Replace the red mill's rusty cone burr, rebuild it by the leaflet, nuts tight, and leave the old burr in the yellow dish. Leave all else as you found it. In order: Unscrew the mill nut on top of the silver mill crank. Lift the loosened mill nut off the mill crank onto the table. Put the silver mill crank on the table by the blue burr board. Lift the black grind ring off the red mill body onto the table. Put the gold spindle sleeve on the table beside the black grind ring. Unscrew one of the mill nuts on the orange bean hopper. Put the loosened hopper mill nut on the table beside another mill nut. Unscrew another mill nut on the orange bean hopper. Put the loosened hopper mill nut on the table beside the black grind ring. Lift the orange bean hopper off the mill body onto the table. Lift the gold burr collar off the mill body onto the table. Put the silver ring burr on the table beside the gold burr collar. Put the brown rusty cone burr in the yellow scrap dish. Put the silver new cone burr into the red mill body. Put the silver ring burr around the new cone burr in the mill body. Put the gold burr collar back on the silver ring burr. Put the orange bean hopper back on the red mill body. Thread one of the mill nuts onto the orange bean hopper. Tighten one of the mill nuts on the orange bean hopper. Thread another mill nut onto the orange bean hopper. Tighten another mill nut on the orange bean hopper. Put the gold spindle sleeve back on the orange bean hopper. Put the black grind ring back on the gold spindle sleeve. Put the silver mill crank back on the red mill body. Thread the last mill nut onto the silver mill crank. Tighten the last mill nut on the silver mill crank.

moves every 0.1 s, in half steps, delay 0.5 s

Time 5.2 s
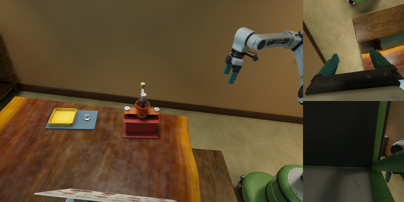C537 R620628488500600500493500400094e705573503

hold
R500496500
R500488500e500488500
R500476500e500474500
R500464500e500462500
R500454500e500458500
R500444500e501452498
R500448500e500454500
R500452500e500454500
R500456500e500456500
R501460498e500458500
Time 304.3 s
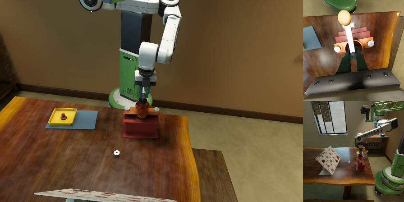C537 R505640444500600504600500509021e525552516

R500510500
R500510500
R500508500
R500508500
R500508500
R500508500
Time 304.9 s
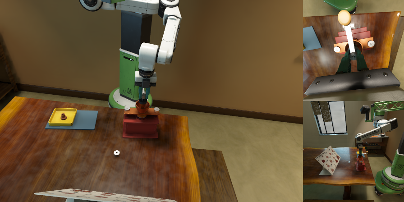C537 R505642444499600505600500509021e525553515

hold
R499502502
hold
hold
hold
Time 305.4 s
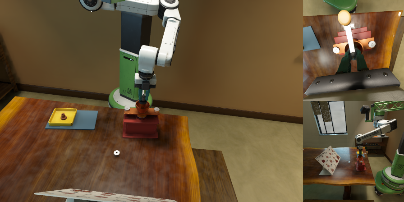C537 R505644444499600505600500509021e525554515

R500500500500500500517
hold
hold
hold
hold
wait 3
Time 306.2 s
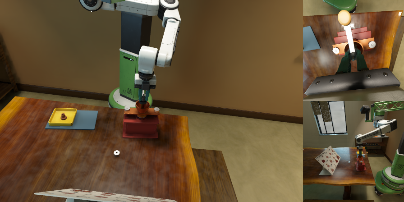C537 R505644444500600505600500509027e525554515

R500476500
R498452499
R494444490e499462493
R486454476
R476486457
R466520442498498499503
R458544428498496499500
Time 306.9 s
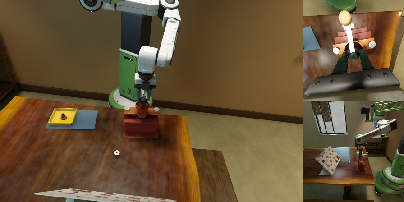C537 R505641444499600505600500509038e525552516

R457554422497496501500e485544413
R456558420e481540413
R455558421498498499500
R456560424497496498500
R459562426
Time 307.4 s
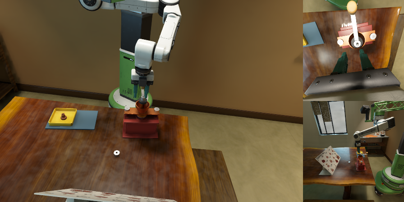C537 R499637434500600504600500510038e524553503

R462572433496496500500
R466580439e458556437
R473590450498496499500e456556447
R481594461497496498500e458560457
R486594476e462560474
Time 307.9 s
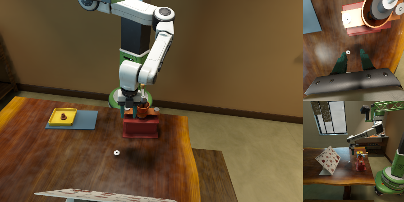C537 R487653414500600503599500513041e517565481

R492584486497498501500e468554484
R499562493
R501540498
R500518500498500499500
hold
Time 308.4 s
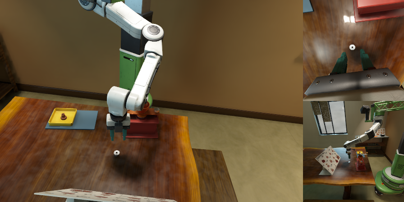C537 R480676400500600501599500516041e505581468

R500500500
hold
hold
R502514501
R502530501
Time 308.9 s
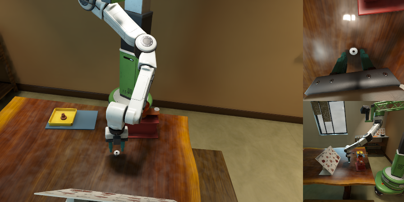C537 R479688399500600500599500517041e502587466

R500536500
R500530500500500500481
R500520500
R498512499
hold
R500500500
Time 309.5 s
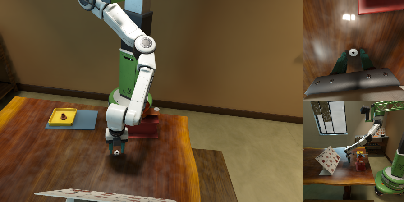C537 R479692399500600500599500517041e499591466

hold
hold
R500500500500500500495
hold
hold
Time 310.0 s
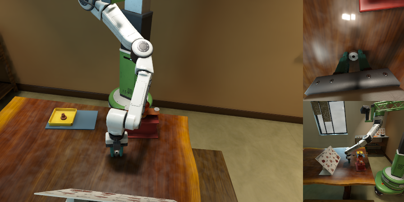C537 R479696399500600500599500517027e498593466

R500476500500498500500
R501448503500492500500e525464505
R504418505500470500500e537446512
R506404513500448500500e543442522
R511396520500430500500e546440533
R515396530502422501500e544444539
R521400540502418501500e546442549
R528406548502418501500e543448557
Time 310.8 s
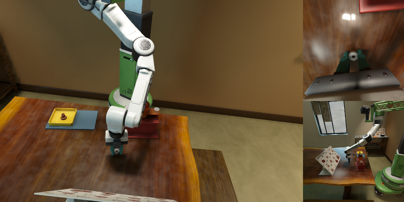C537 R479689399500600500598500522026e502586467

R532412557500416500500e542450568
R535420564500416500500e538456575
R540428571502418501500e536456583
R541434577501418503500e530462589
R542436579501416503500e524466592
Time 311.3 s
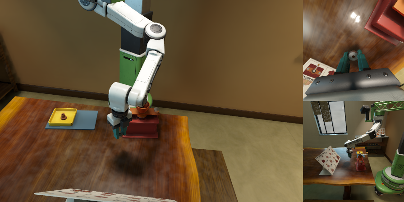C537 R483663406500600500564500577026e514571478

R544438580500418500500e518464593
R543442578500422500500e512466592
R539448573502428501500e508466587
R534466558502448501500
R525488544500470500500
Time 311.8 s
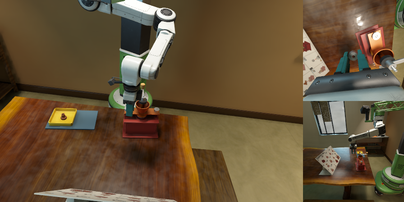C537 R493643424500600499495501600026e523560500

R513508526500486500500
R506522510
R502518501
R502506501
hold
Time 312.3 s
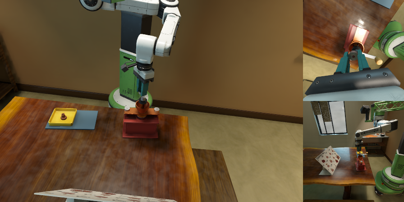C537 R504631442500600500440500580026e525554521

hold
hold
R500502500
R500506500
R500510500500498500500
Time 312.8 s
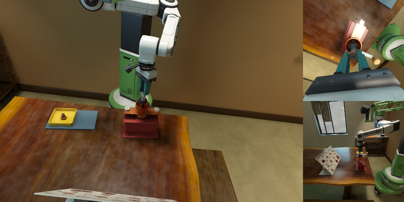C537 R505634444500600500436500577026e525556522

R500510500
R499510502
R499510502
R500510500
R500510500
R500508500
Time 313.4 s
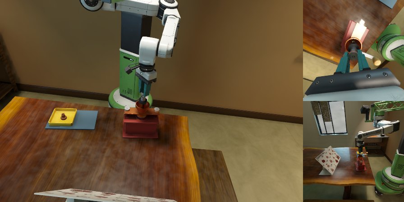C537 R505636444500600500436500577026e525557522

hold
hold
R500502500500546500500e501488494
R500502500500592500500
R500502500501614498500
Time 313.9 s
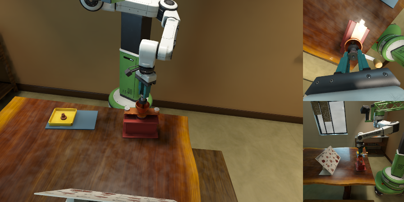C537 R505639444500600500436500577026e525559522

R500502500501616498500e501486494
R500502500500616500500
R499502502500616500500
R499502502500616500500e500490496
R499502502500616500500
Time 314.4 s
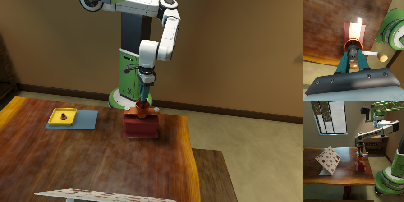C537 R505639444500600500482500598026e525557521

R499502502501616498500e501484494
R499502502501616498500
R499502502500614500500
R501502503500614500500e502490497
R501502503501614498500
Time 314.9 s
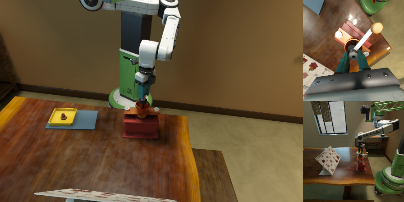C537 R505639444500600500576500565026e525554520

R501502503501616498500
R501502503501616498500e500496496
R501502503501616498500
R502502501500614500500
R502502501500614500500
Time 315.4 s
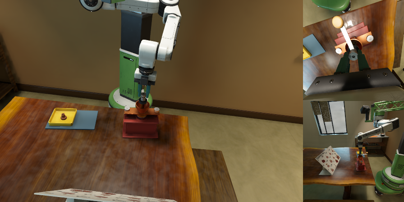C537 R505639444500600500595500467026e525551519

R502502501501616498500
R502502501499616497500e499484493
R502502501498614499500
R502502501500614500500e499488493
R502502501500616500500
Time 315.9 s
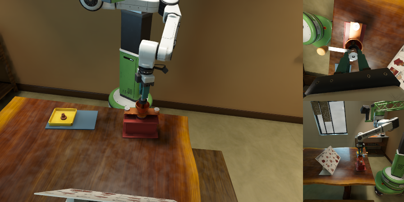C537 R505639444499600500520500402026e525551518

R502502501500610500513
R500502500500578500500
R500502500500542500500
R500502500500520500500
R500502500500502500500
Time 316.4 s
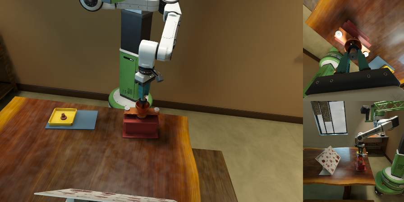C537 R505639444500600500425500433026e525548517

R500500500500458500500e500496500
R500498500500412500500
R500498500500388500500e500498500
R500498500500384500500
R500498500500384500500
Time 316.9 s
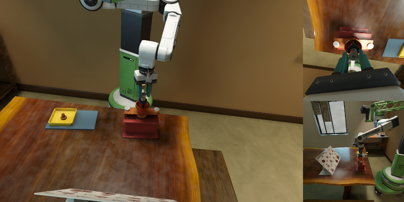C537 R505640444500600500406500467039e525548517

R500498500500384500500e500504500
R500500500500386500500
R500500500500386500500
R500500500500384500500e500508500
R500498500500384500500
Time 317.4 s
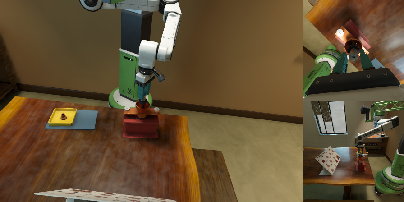C537 R505639444500600500470500405039e525549518

R498500499500384500500e499504497
R500500500500384500500
R500498500500386500500
R499498502500386500500e501504503
R497500501500384500500
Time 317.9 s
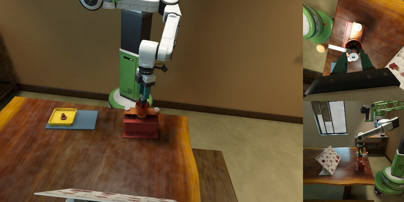C537 R505639444500600500567500426039e525550519

R500500500500384500500
R500500500499384502500e500508504
R500500500500384500500
R500500500500384500500
R500500500500386500500e500512504
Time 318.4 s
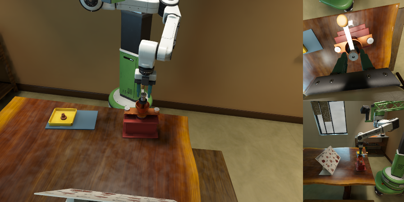C537 R505639444501600500598500520039e525552519

R499498502500386500500
R500498500500384500500e500510504
R500500500500384500500
R500500500500392500483e500508504
R500500500500426500500
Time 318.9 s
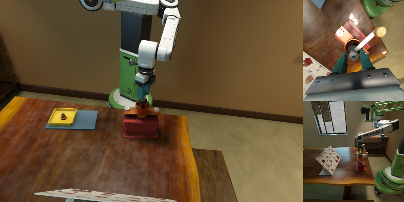C537 R505639444500600500532500595039e525555520

R500500500500462500500
hold
hold
hold
hold
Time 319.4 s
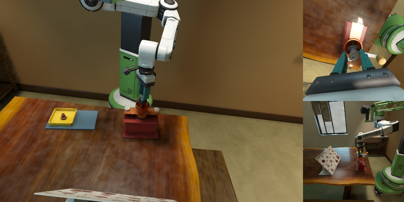C537 R505639444500600500443500582039e525558521

hold
R500498500500500500497
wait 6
R500498500500544500500
R500498500500590500500e502484497
R502498501500612500500
R500498500500614500500
R500498500500614500500e501486498
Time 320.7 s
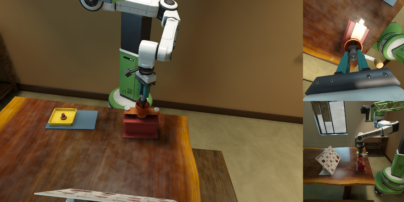C537 R505639444500600500438500579025e525558521

R500498500500616500500
R500498500500616500500e500486496
R500498500500614500500
R500498500500614500500
R500498500500614500500e502486497
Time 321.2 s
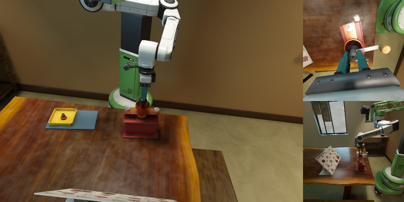C537 R505639444500600500516500599025e525555520

R500498500500614500500
R500498500500614500500
R500498500500614500500e500492496
R500498500500616500500
R500498500500616500500e500490496
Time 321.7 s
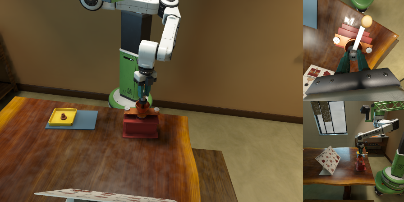C537 R505639444500600500593500537025e525553519

R500498500500614500500
R500498500500614500500
R500498500500614500500
R500498500500614500500
R500498500500614500500
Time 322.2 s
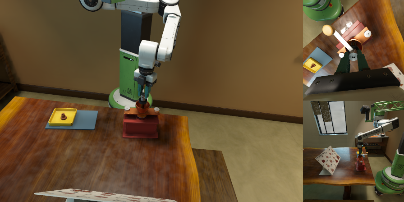C537 R505639444500600500579500439025e525551518

R500498500500614500500e499482493
R499498502500614500500
R499498502500616500500e500488500
R499498502500608500515
R499498502500578500500
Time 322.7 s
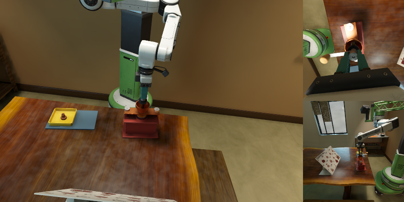C537 R505639444500600500488500401025e525550518

R499498502500542500500
R499498502500520500500
R500498500500502500500e500494500
R500500500500458500500e500492496
R500500500500412500500
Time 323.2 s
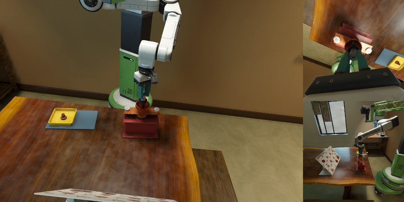C537 R505639444500600500411500455025e525548517

R500500500500390500500
R500500500500384500500e500508500
R500498500500384500500
R500500500500384500500e499504502
R500500500500384500500
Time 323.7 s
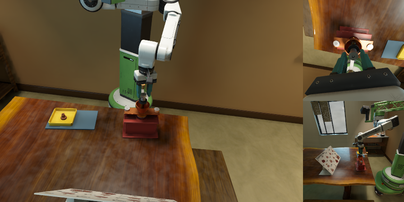C537 R505639444500600500414500449040e525547517

R500498500500386500500e500502500
R500496500500386500500
R500502500500384500500
R500502500500384500500e501508503
R499498502500384500500
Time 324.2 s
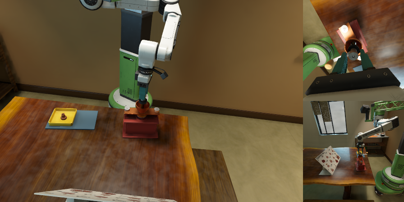C537 R505640444500600500501500400040e525550518

R499498502500384500500e501502503
R500500500500384500500
R500500500500386500500
R500500500500386500500e501506503
R500500500500384500500
